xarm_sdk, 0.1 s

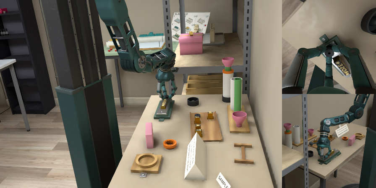R 22 413 46, 0 -1 -100, 77 -64 1, 19, tips 0 -16 152, 16 9 151, -17 10 152. Base. Camera 850 -805 647, -59 72 -36, 79 60 -10
arm.set_servo_cartesian([21.6, 413.2, 46.4, 179.5, 0.2, 50.1])
arm.set_gripper_position(109)
arm.move_thumb(0.0, -16.3, 151.5)
arm.move_index(15.5, 9.0, 151.5)
arm.move_middle(-16.5, 9.5, 151.9)
base.move(0.0, 0.0, 0.0)

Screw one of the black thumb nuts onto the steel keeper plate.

arm.set_servo_cartesian([21.1, 412.5, 45.4, 180.1, -0.1, 38.6])
arm.set_gripper_position(25)
arm.move_thumb(-1.0, 2.6, 141.5)
arm.move_index(-9.5, -2.0, 136.5)
arm.move_middle(10.5, -5.5, 133.9)
